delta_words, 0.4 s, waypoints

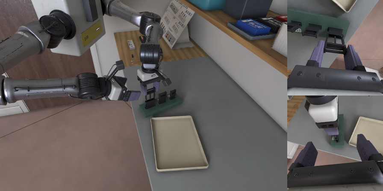R -64 450 555, 73 47 49, 56 0 -83, 94. L 19 506 621, 0 100 0, -89 0 -45, 49. Camera 642, -1 66 75, 100 2 0

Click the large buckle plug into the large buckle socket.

L down 9 close 10
